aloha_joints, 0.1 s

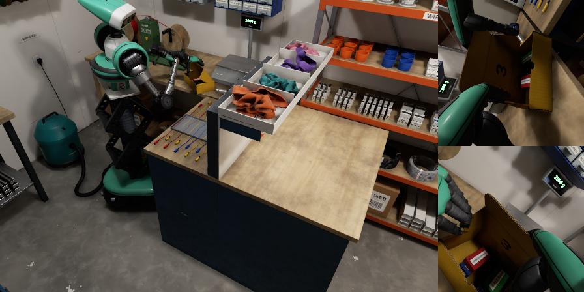R joints 24 16 -29 123 10 -81 20, 491 -46 1014, 26 9 -96, 91 31 27, 96, tips 15 -12 123, 21 109 123, 4 107 125, -13 107 121, -27 102 104. L joints 5 24 -22 134 10 -71 -23, 451 118 978, 51 25 -83, -62 77 -16, 96, tips 15 12 123, 21 -104 125, 4 -107 126, -10 -110 120, -28 -105 102. Torso joints 318. Base. Camera -411 -1876 1982, 40 66 -63, 86 -51 1
[0.091, 0.414, -0.376, 2.344, 0.177, -1.235, -0.408, 1.00, 0.015, 0.012, 0.123, 0.021, -0.104, 0.125, 0.004, -0.107, 0.126, -0.010, -0.110, 0.120, -0.028, -0.105, 0.102, 0.412, 0.280, -0.506, 2.147, 0.178, -1.407, 0.346, 1.00, 0.015, -0.012, 0.123, 0.021, 0.109, 0.123, 0.004, 0.107, 0.125, -0.013, 0.107, 0.121, -0.027, 0.102, 0.104, 0.318, 0.000, 0.000, 0.000]

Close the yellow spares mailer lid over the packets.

[0.245, 0.313, -0.275, 2.197, 0.374, -1.399, -0.333, 1.00, 0.015, 0.012, 0.124, 0.021, -0.105, 0.125, 0.004, -0.107, 0.126, -0.013, -0.105, 0.122, -0.028, -0.105, 0.102, 0.212, 0.361, -0.498, 2.215, 0.065, -1.119, 0.381, 1.00, 0.015, -0.012, 0.123, 0.020, 0.104, 0.124, 0.004, 0.107, 0.125, -0.013, 0.107, 0.121, -0.028, 0.104, 0.102, 0.318, 0.000, 0.000, 0.000]
